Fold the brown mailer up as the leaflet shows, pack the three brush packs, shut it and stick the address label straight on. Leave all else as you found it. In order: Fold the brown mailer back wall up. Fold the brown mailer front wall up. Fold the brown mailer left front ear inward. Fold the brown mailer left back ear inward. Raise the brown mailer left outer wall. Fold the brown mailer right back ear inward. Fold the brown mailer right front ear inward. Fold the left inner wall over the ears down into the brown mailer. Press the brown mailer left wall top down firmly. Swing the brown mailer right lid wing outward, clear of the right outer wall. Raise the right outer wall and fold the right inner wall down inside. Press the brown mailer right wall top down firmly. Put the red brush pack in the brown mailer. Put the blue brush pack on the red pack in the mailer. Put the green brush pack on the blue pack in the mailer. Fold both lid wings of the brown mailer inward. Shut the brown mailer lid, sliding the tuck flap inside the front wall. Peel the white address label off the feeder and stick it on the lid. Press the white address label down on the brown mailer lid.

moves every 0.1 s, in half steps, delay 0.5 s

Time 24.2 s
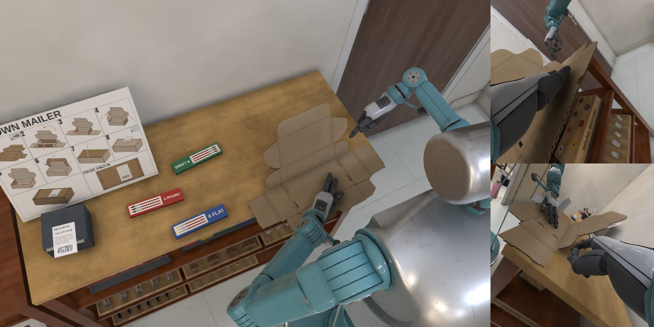C560 R614782449479597492411477461000t533578595i529609622m505540564e675740401 L573802385511595530465532412029t556396574i527358598m505347603e513748295

R405500447503500490500 L475496418496522501500i500496496m499497498
R401500448503500492500 L478502427498526501500m498491491
R401500448503500492500 L482510441498528501500m498490489
R402506452508500493500 L484516453498530501500m499492491
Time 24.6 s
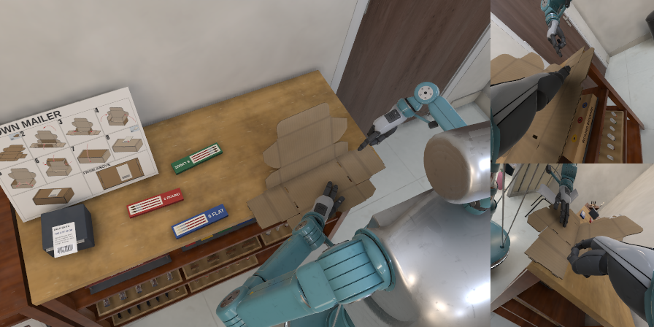C560 R614781433487599500409488461000t533578595i529609622m505540564e682747390 L570797375512596525457528414021t556396574i526362602m506359614e503740289

R404520462517500500500 L484522463499532498500m500495495
R419524473519500505500e464504490 L486522473499528498500
R456516485511500506500e487500499 L491512486
L498504494498504501500
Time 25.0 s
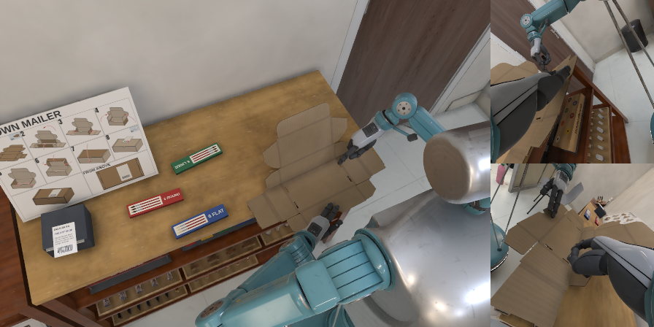C560 R597781423494600503408495461000t533578595i529609622m505540564e673749390 L565796359514597522444526421026t556396574i527356597m505355611e496730284

L502502499
hold
R500504500500498500500
R498514494500496500500
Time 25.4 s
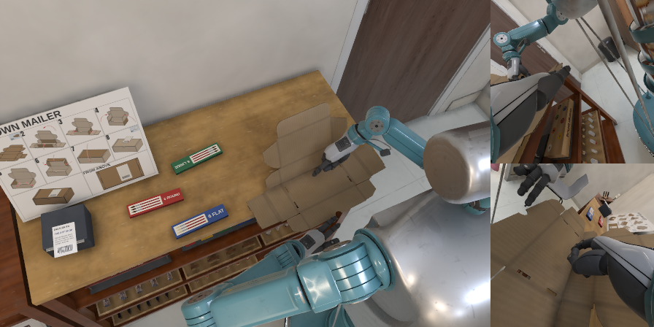C560 R576784414495599514408501461000t533578595i529609622m505540564e660750388 L562800351519596518428526436030t556396574i527356597m505346602e489721289

R495520491500494500500 L502506499
R495522493500494500500 L503520497500498500500
R495516498500494500500 L505530496500496500500
R496512501 L507534495500496500500
